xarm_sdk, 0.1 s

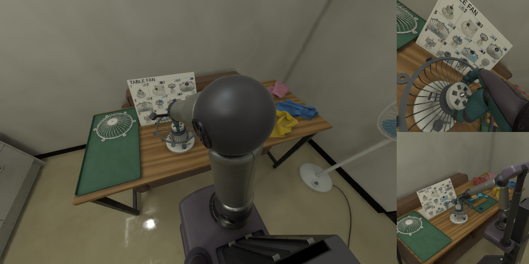R 500 97 158, 0 0 -100, 99 -12 0, 65, tips 15 7 124, 24 87 125, 7 87 126, -10 43 56, -22 42 51. Base. Camera 13 132 706, 59 -18 -79, -30 -95 0
arm.set_servo_cartesian([500.2, 97.0, 158.4, 180.0, 0.0, 83.2])
arm.set_gripper_position(578)
arm.move_thumb(15.4, 6.7, 124.3)
arm.move_index(23.8, 87.1, 125.4)
arm.move_middle(6.7, 86.9, 125.5)
arm.move_ring(-9.9, 42.6, 55.7)
arm.move_little(-21.9, 41.9, 51.1)
base.move(0.0, 0.0, 0.0)

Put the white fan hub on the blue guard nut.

arm.set_servo_cartesian([500.9, 97.0, 171.7, 180.0, 0.0, 83.2])
arm.set_gripper_position(681)
arm.move_thumb(15.4, -0.3, 124.3)
arm.move_index(23.8, 94.1, 125.4)
arm.move_middle(6.7, 93.9, 125.5)
arm.move_ring(-9.9, 42.6, 58.7)
arm.move_little(-20.9, 39.9, 53.1)
base.move(-0.1, -0.2, 0.0)
